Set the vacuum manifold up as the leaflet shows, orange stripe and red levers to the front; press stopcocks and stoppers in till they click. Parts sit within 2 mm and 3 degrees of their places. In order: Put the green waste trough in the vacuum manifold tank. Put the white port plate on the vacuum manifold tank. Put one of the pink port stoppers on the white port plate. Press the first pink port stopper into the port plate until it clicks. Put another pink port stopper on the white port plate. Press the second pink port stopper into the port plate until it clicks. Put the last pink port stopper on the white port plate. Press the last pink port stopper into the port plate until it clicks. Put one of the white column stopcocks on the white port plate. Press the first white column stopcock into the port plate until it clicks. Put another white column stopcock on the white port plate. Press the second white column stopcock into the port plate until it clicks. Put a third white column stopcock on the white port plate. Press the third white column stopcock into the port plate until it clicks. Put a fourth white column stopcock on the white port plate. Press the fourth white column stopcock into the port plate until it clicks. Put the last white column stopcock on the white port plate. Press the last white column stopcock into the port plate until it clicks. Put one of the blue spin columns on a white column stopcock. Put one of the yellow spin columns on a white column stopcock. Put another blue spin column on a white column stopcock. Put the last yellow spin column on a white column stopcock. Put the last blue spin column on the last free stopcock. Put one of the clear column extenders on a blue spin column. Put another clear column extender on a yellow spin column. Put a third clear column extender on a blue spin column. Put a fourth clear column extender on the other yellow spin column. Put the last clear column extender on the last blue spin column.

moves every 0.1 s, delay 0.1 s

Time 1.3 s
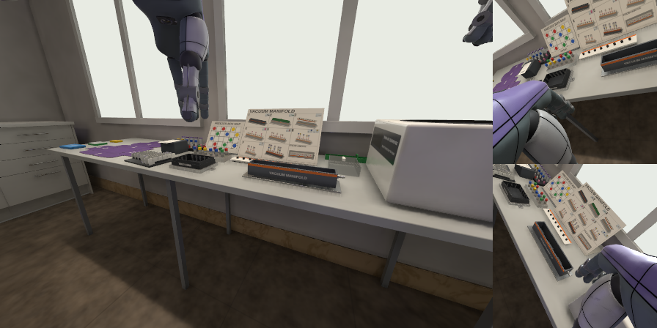C518 R575475296500600500485500599096t515488623i521606624m504606625r487607622e602482229 L482499309500600500515500401096t515512623i521394624m504394625r487393622e427494266 E491517

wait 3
R500501500e503499499 L500501500e499499500
Re504497498 Le498498500
Re505496498 Le497497500
Re506496498 Le497496500
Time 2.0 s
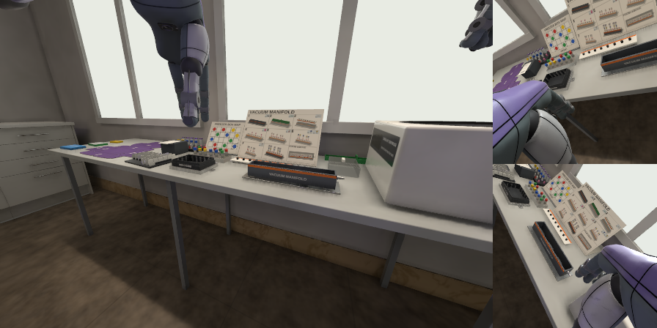C518 R575477296500600500485500599096t515488623i521606624m504606625r487607622e604483229 L482502309500600500515500401096t515512623i521394624m504394625r487393622e426496266 E491517

R500501501e507495497 Le496495499
Re507494497 Le496495499
Re508494496 L500501501e496494499
Re508493496 Le495493499
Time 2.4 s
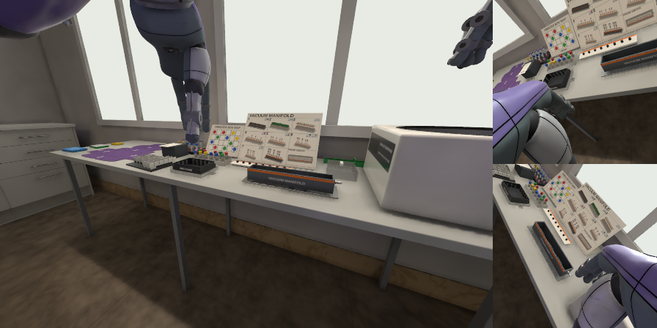C518 R575483298500600500485500599096t515488623i521606624m504606625r487607622e606487229 L482507311500600500515500401096t515512623i521394624m504394625r487393622e424499268 E491517

Re509492496 Le495493498
Re510492496 Le495492498
Re510491496 L500501500e494491498
Re510490495 Le494490497
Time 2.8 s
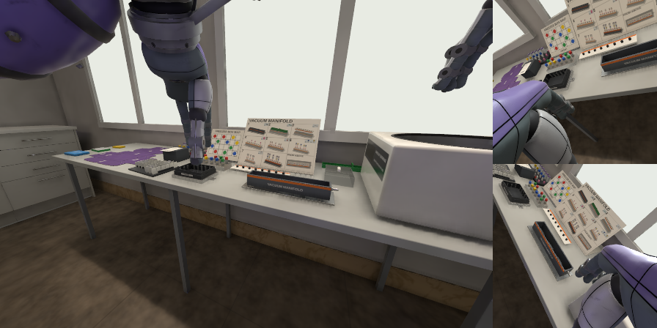C518 R574491301500600500485500599096t515488623i521606624m504606625r487607622e610491230 L481515314500600500515500401096t515512623i521394624m504394625r487393622e422503269 E491517

Re510489495 Le494489497
R500501500e510489496 Le495489497
Re510490496 Le495489497
Re509489496 Le495489496
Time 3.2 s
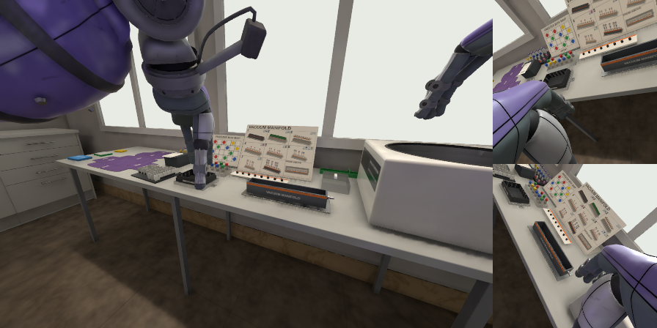C518 R574501304500600500485500599096t515488623i521606624m504606625r487607622e614497231 L481526317500600500515500401096t515512623i521394624m504394625r487393622e419509271 E491517

Re508490497 Le495489496
Re508490497 Le496490497
Re508490497 Le496489497
Re507490498 Le496489496
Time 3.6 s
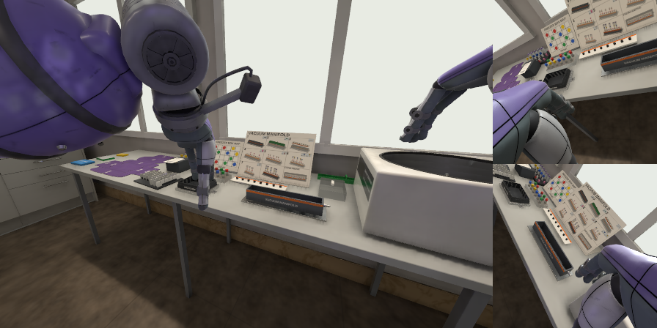C518 R573512307500600500485500599096t515488623i521606624m504606625r487607622e616502233 L480536320500600500515500401096t515512623i521394624m504394625r487393622e417514273 E491517

R500500500e507491498 Le497489496
Re507491498 L500500500e497489497
Re507491498 Le497489497
Re506491498 Le497489497
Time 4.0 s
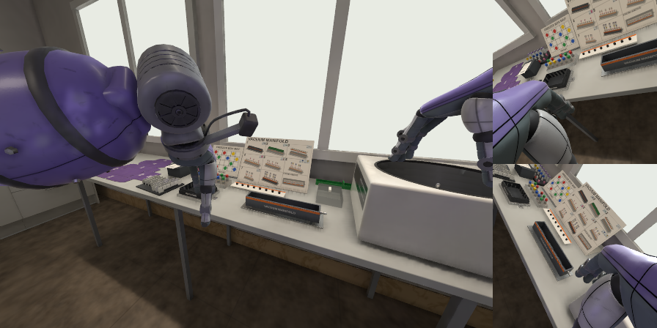C518 R573521310500600500485500599096t515488623i521606624m504606625r487607622e619508235 L480546323500600500515500401096t515512623i521394624m504394625r487393622e415519274 E491517

Re506492499 Le497489497
Re506492499 Le498488497
Re505493500 Le498488497
Re505494500 L500500500e498489497
